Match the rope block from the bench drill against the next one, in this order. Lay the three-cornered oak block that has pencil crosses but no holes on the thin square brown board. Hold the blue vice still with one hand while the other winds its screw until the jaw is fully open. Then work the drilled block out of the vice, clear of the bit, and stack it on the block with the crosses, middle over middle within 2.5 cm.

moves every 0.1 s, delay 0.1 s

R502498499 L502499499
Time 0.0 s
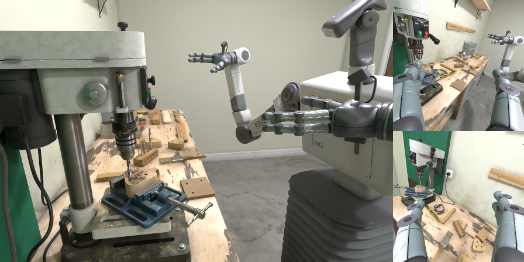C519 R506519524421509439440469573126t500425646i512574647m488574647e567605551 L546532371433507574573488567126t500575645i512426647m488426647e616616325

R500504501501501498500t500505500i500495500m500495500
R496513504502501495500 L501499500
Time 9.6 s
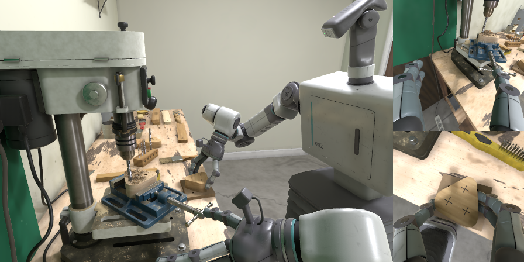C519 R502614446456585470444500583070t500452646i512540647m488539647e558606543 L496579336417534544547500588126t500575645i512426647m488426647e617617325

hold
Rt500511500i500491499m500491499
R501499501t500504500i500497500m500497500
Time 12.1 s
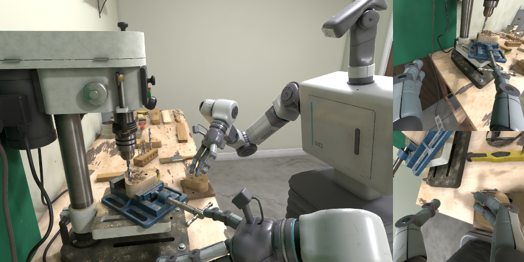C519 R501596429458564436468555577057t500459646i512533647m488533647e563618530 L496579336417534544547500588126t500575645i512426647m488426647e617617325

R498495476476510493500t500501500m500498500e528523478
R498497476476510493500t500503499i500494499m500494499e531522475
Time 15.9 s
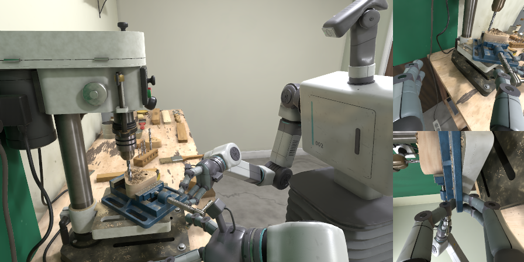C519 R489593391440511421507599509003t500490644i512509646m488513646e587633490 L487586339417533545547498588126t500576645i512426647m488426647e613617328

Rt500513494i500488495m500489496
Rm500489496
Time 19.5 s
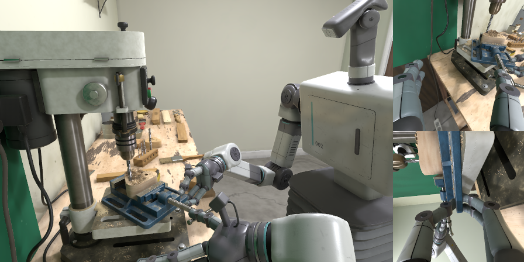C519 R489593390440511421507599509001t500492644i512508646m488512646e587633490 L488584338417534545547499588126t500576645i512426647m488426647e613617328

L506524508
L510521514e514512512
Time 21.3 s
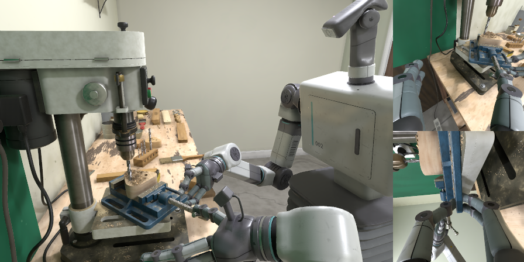C519 R489593390440511421507599509001t500492644i512507646m488512646e587633490 L489582338417534545547499588126t500578644i512426647m488426647e613617328

Ri500484493m500480490 L500524500t500493503e507509508
L505523507e512510509
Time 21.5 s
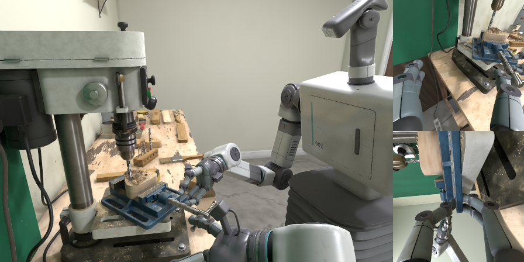C519 R489593390440511421507599509001t500492644i512507646m488512646e587634490 L489587337417534544547499588126t500574646i512426647m488426647e614618329

L511520513e515511510
L514514518e516510510
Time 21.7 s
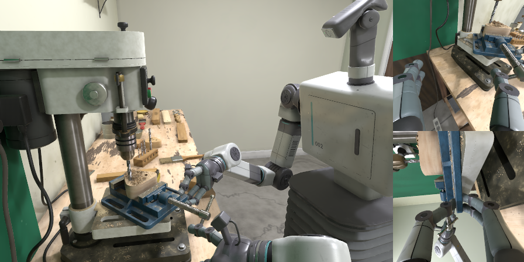C519 R489593390440511421507599509001t500492644i512507646m488512646e587634490 L490591339417534544547499588126t500571647i512426647m488426647e617621331

L516506521t500502500
L516498522t500504499
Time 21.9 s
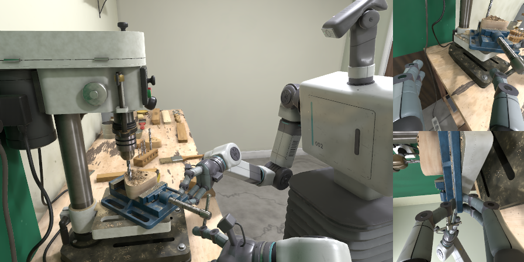C519 R489593391440511421507599509001t500492644i512508646m488512646e587634490 L493593342417534544547499588126t500570647i512426647m488426647e619622332

L515489521t500506498
L513482517t500507497
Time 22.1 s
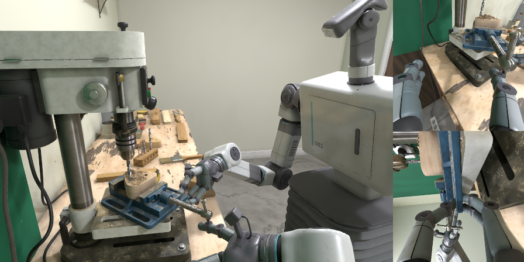C519 R489593391440511421507599509001t500492644i512508646m488512645e587634490 L496593346417534544547500588126t500569648i512426647m488426647e623623333

L509476512t500507497
L506473506t500507497e488495495
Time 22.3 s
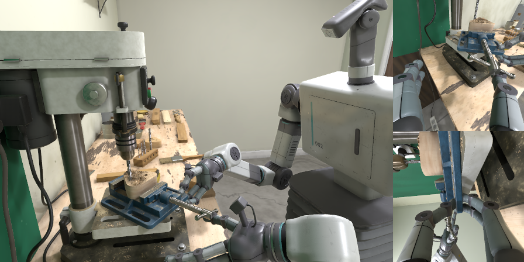C519 R489593391440511421507599509001t500492644i512508646m488512645e587634491 L499588350417534544547500588126t500572647i512426647m488426647e623623332

L500472499t500506497e483492494
L495474492t500504498e481490492
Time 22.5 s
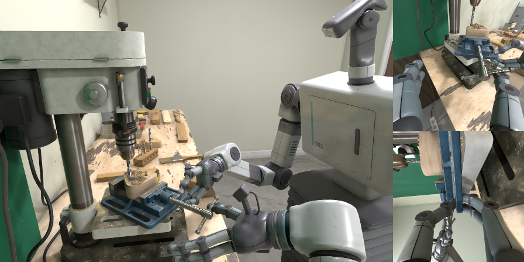C519 R489593390440511420507599509001t500492644i512507646m488512645e587634490 L499583350417534544547500588126t500578644i512426647m488426647e620622331

L491479486
L488487482t500499501
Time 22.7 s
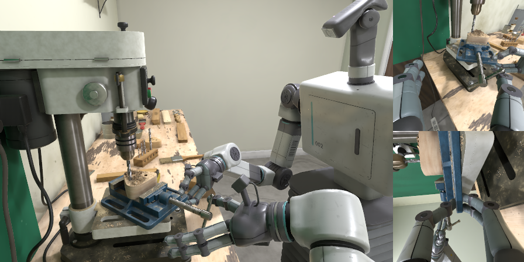C519 R489593390440511421507599509001t500492644i512507646m488512645e587633490 L497579347417534544547500588126t500580643i512426647m488426647e617619329

L486495481t500497502
L486503481t500495502
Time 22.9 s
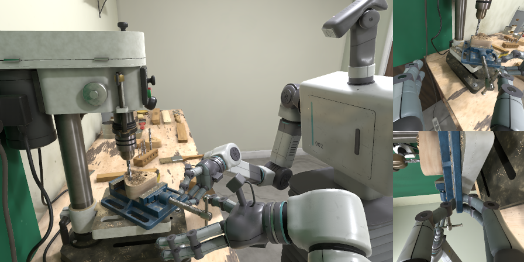C519 R489593390440511421507599509001t500492644i512507646m488512646e587633490 L494577343417534545547500588126t500582643i512426647m488426647e614617327

L488511483t500493503
L491516488t500492503
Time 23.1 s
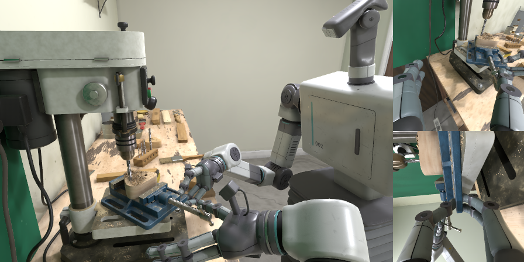C519 R489593390440511421507599509001t500492644i512507646m488512646e587633490 L492579339417534545547500588126t500581643i512426647m488426647e613616327

L495516493t500492503e500504506
L498512497t500493503e500504506
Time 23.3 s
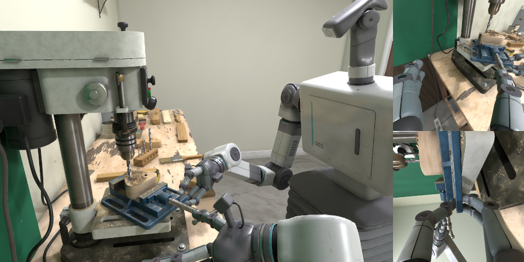C519 R489593390440511421507599509001t500492644i512507646m488512646e587633490 L490583337417534545547499588126t500576645i512426647m488426647e613617328

L500506500t500495502
Lt500494503
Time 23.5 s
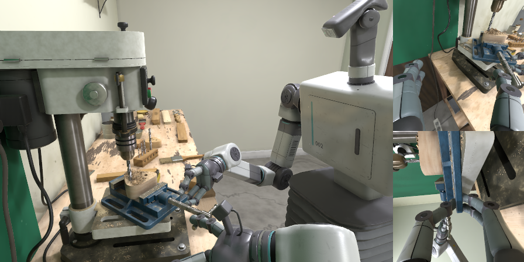C519 R489593390440511421507599509001t500492644i512507646m488512646e587633490 L489584337417533545547499588126t500576645i512426647m488426647e613617328

hold
hold
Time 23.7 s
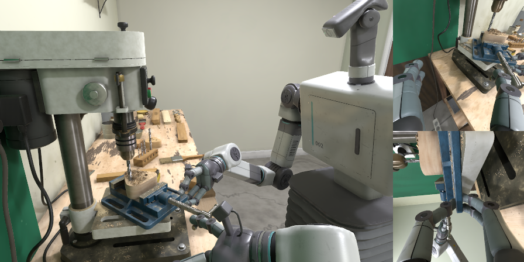C519 R489593390440511421507599509001t500492644i512507646m488512646e587633490 L489584337417533545547498588126t500576645i512426647m488426647e613617328

R501498503t500511494i500492497m500489495 L505495498t500493501i500505500m500505500
R501497504t500501500i500499500m500499500 L509486496498499500500
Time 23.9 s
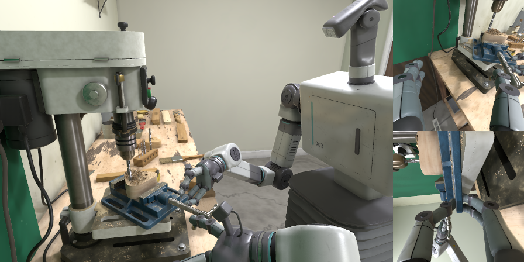C519 R489594390440511421507599509001t500491644i512507646m488512646e587633490 L490583336417534545547497588126t500574646i512427647m488427647e613617328

Rt500499500i500501500m500501500 L512477500505495496500t500496500i500505500m500505500
R502497505t500499500i500502500m500501500 L513473508515489491500t500503500i500504500m500504500e495497498
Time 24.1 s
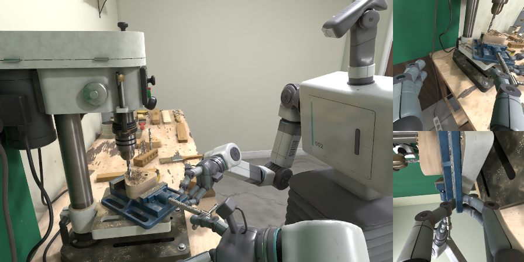C519 R489593390440511421507599509003t500490644i512509647m488513646e587634490 L491581335417534544545497589122t500570646i512431647m488431647e614617327

R505497508t500498499i500501499m500501499 L510474518524483485500t500502500i500501500m500501500e489499505
R508497512t500497499i500501499m500501499 L507477525531478481500t500493502i500505502m500505502e483499509
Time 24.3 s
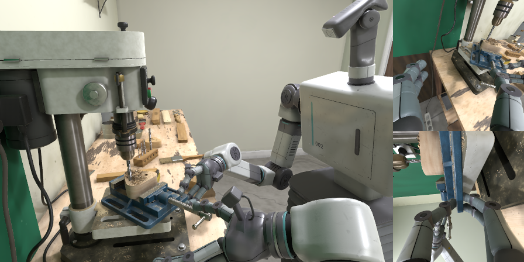C519 R490593391440511421507599509007t500489645i512512648m488515646e587634491 L494574338415537539531474591122t500573646i512433647m488433647e612616327

R512496519t500490500i500509498m500508499 L506478527534476479500t500499500i500501500m500501500e477497511
R513495527500501500500t500483501i500515498m500516500 L506479527536474477500t500497499i500502500m500502500e471495514
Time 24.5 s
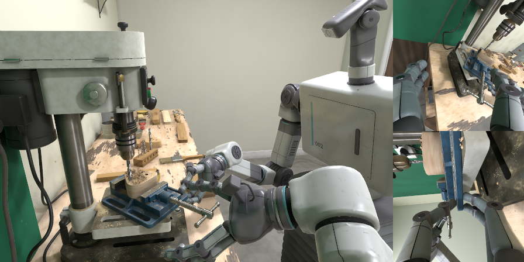C519 R491593393440511421507599509011t500488644i512515648m488516646e588634492 L495571342415540535516456588117t500569647i512434648m488434648e610616328

R505493534500503500500t500480501i500522497m500522500 L504479527538473477500t500499498i500501499m500501499e465492518
R495493539500504500500t500480501i500520500m500521501 L502481528538473478500t500497499e463491523
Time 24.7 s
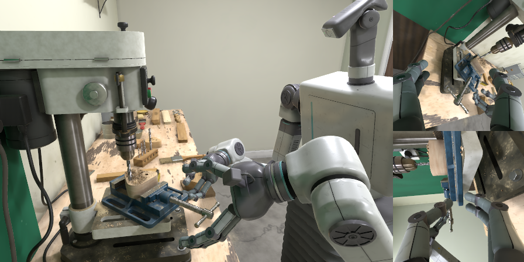C519 R494592400439511421507599509029t500477645i512522646m488524646e591634496 L496567347416545530490433574116t500569646i512435647m488435647e605615331

R489493541500505500500t500482501i500517501m500518501 L500484528537472480500t500493502i500505501m500505501e464492527
R486492542500506501500i500510501m500510500 L498485528537470481500t500482503i500514502m500514502e470487514
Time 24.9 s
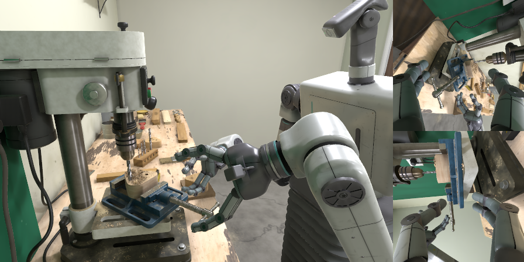C519 R492590408437511423507599508053t500466645i512535646m488537646e593634500 L496564353418551527467420549113t500566646i512436647m488436647e597614336

R486492542500506500500t500493500m500503500 L497488528537469483500t500497500i500502500m500502500e480481493
R486491542500505500500 L495491527536467484500t500504498i500496499m500496499e486475479
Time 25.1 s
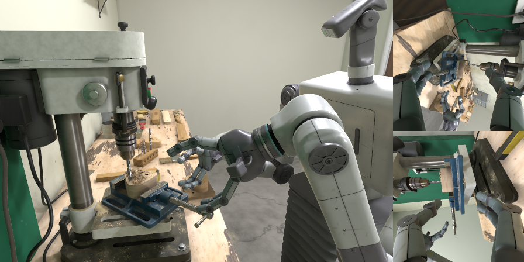C519 R488589419433511427507599508068t500457646i512542647m488544647e593634505 L495561360420556522444417509094t500556648i512444648m488444648e589609338

R487491540500505500500 L492495525535466485500e487472478
R486491542499506500500 L490496525536464486500e485469480
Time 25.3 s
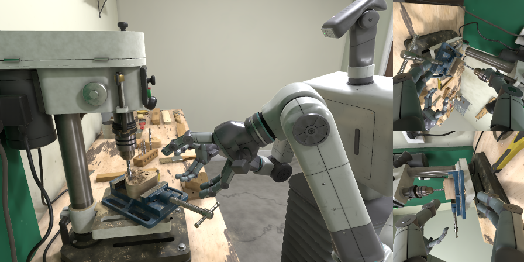C519 R485587428430511429507599508069t500456646i512543646m488543647e593634509 L494560365422560517438426474108t500563646i512438647m488438647e586603333

R487492541499506500500 L490498524534464487500e484469484
R486492541500506500500 L489499524534464487500e482466487
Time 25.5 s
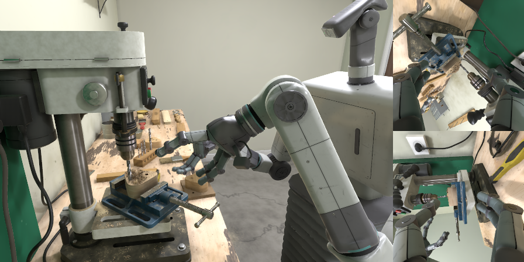C519 R483586435428511431508599507069t500456646i512543646m488543647e593633511 L492560369424563513440438450111t500565646i512436647m488436647e584600331

R486491542501506501500 L488499524534464488500e481463490
R486491542500506500500 L488500523532465488500e482463493
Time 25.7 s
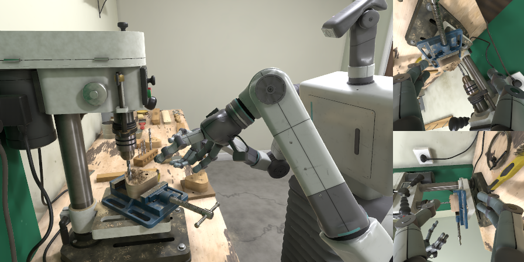C519 R479584446425511435508599507069t500456646i512543646m488543647e593632516 L489560375428569509456465417112t500565646i512436647m488436647e579589328

R487491541500506500500 L485504521528470490500e484469498
R487491541500506500500 L481509519523476492500e487477502
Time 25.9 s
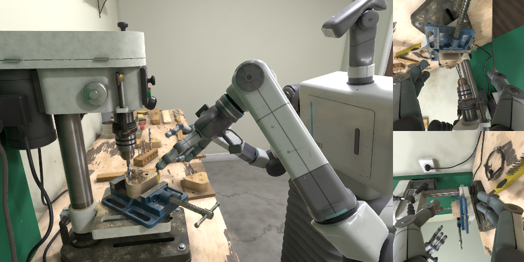C519 R476582454422511438508599506069t500456646i512543646m488543647e592631519 L486561380432573507475485404112t500565645i512436647m488436647e575582327

R487492540500506500500 L473522516515485495500e489492509
R488492536500505500500 L468529513507493498500
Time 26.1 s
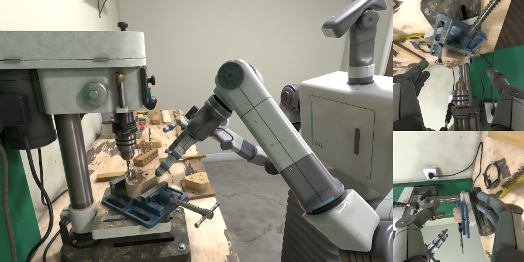C519 R473581463419511442509599506069t500456646i512543646m488543647e592631521 L480565383434575507487498401112t500565645i512436647m488436647e573579328

R491493528500504501500 L472529509
R494494519500503501500 L481519506
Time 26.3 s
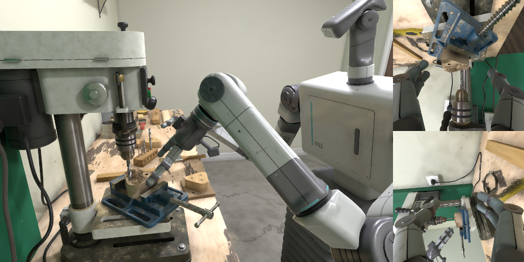C519 R471580470418511444509599506069t500456646i512543646m488543647e591630524 L473573386435576507489500401112t500565645i512436647m488436647e572581332

R498496508 L492508502
R501498502
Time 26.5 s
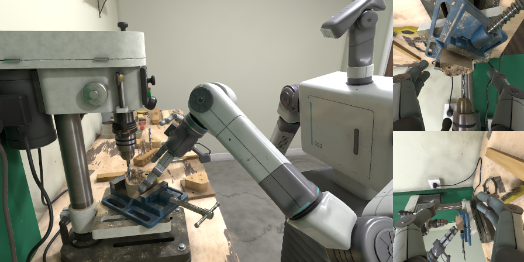C519 R470579472417510445509599506069t500456646i512543646m488543647e591630524 L471575387435575507489500401112t500565645i512436647m488436647e571582333

hold
hold
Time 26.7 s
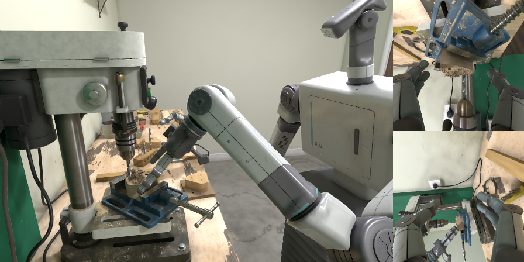C519 R470579472417510445509599506069t500456646i512543646m488543647e591630524 L471575387435575507488500401112t500565645i512436647m488436647e571582333

R501498499
hold
hold
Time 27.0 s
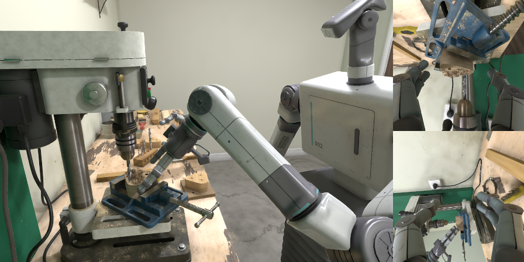C519 R470579472417510445509599506069t500456646i512543646m488543647e591630524 L471575387435575508488500401112t500565645i512436647m488436647e571582333

R502498498
hold
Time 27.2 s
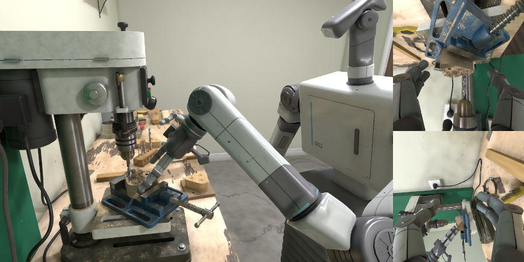C519 R470579472417510445509599506069t500456646i512543646m488543647e591630524 L471575387435575508488500401112t500565645i512436647m488436647e571582333

hold
hold
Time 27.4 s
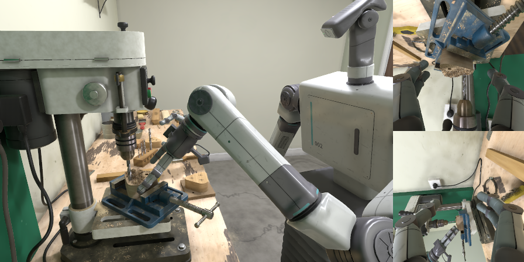C519 R470579472417510445508599506069t500456646i512543646m488543647e591630524 L471575387435575508488500401112t500565645i512436647m488436647e571582333

L496502500t500493500i500505500m500505500
L491505501500499500500t500488500i500510500m500510500
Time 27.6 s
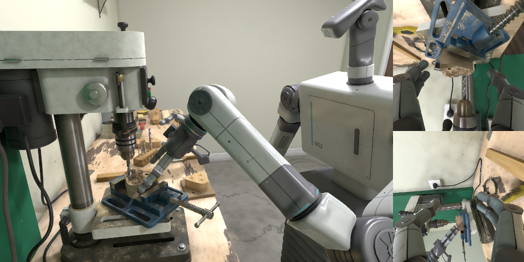C519 R470579472417510445508599506069t500456646i512543646m488543647e591630524 L471575387435575508488500401112t500565645i512436647m488436647e571582333

L488508501500498500500t500488500i500511500m500511500
L488508501500498500500t500492500i500511500m500511500
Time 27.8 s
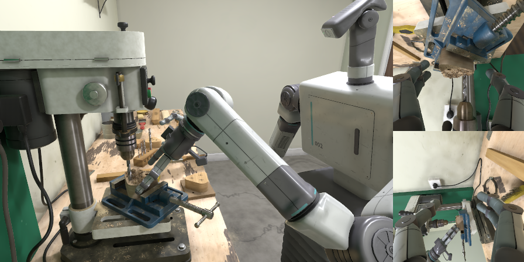C519 R470579472417510445509599506069t500456646i512543646m488543647e591630524 L468577387435575507489500401098t500557646i512442647m488442647e570582334

L490508501t500495500i500511500m500511500
L493506501t500496500i500511500m500511500
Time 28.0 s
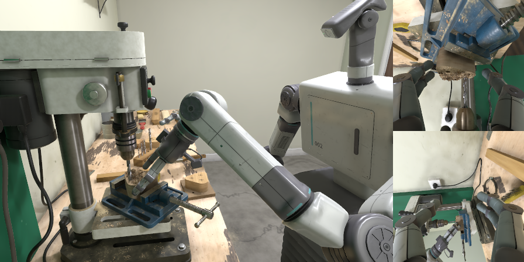C519 R470579472417510445509599506069t500456646i512543646m488543647e591630524 L466579387435575506490500400089t500553646i512447647m488447647e570582335

Lt500495500i500511500m500511500
L500500499t500493500i500512500m500512500
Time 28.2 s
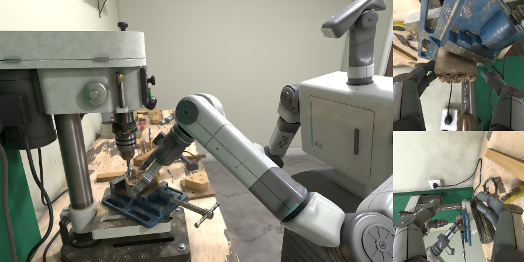C519 R470579472417510445509599506069t500456646i512543646m488543647e591630524 L464580388435575506490500400079t500551646i512455647m488455647e570582336

Lt500492500
Lt500501500i500501500m500501500
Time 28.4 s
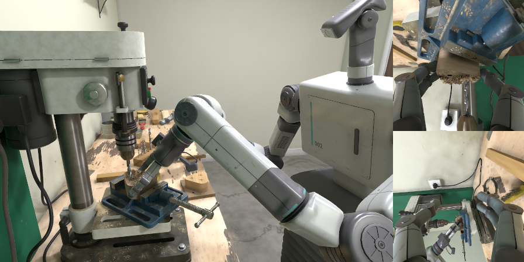C519 R470579472417510445509599506069t500456646i512543646m488543647e591630524 L464580388435575506490500400073t500549646i512459647m488459647e570582336

Lt500494500i500504499m500504499
Lt500487500i500508499m500508499
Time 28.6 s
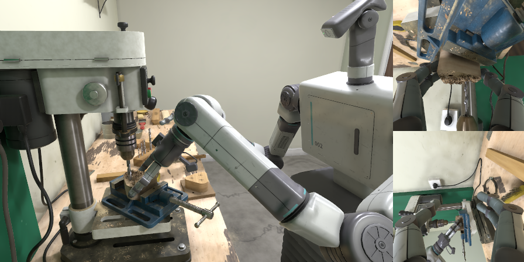C519 R470579472417510445508599506069t500456646i512543646m488543647e591630524 L464580388434575506490500400073t500550646i512460647m488460647e570582336

Lt500484499i500510498m500510498
Lt500482498i500513498m500514498
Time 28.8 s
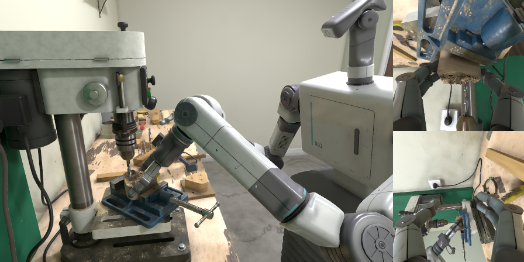C519 R470579472417510445509599506069t500456646i512543646m488543647e591630524 L464581387435575506490500400071t500549646i512460647m488460647e570582336

Li500514498
hold
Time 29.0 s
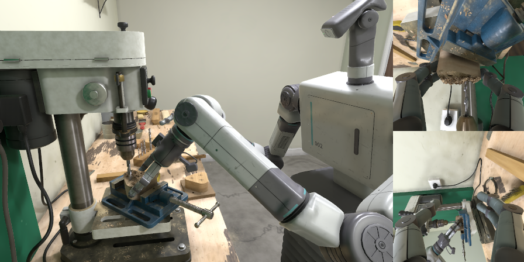C519 R470579472417510445509599506069t500456646i512543646m488543647e591630524 L464581387435575506490500400070t500547645i512460646m488460647e570582336

Lt500483499
hold
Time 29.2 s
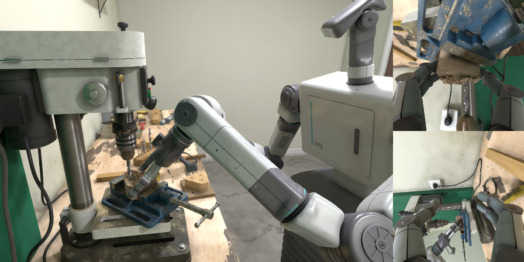C519 R470579472417510445509599506069t500456646i512543646m488543647e591630524 L464581387435575506490500400070t500547645i512460646m488460647e570582336

hold
hold
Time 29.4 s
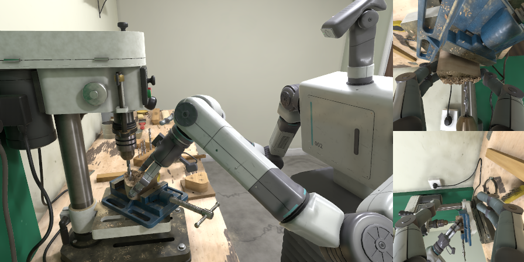C519 R470579472417510445509599506069t500456646i512543646m488543647e591630524 L464581387435575506490500400070t500547645i512460646m488460647e570582336

hold
hold
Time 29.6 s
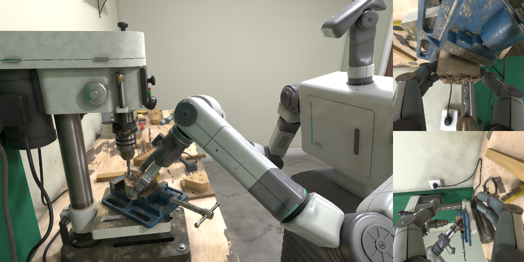C519 R470579472417510445509599506069t500456646i512543646m488543647e591630524 L464581387435575506490500400070t500547645i512460646m488460647e570582336

hold
hold
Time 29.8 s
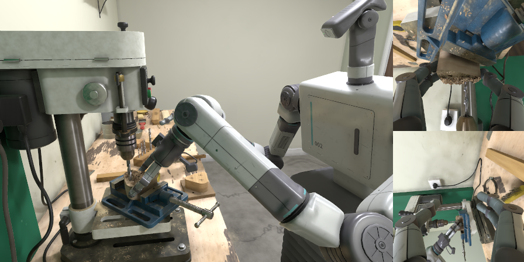C519 R470579472417510445509599506069t500456646i512543646m488543647e591630524 L464581387435575506490500400070t500547645i512460646m488460647e570582336

hold
hold
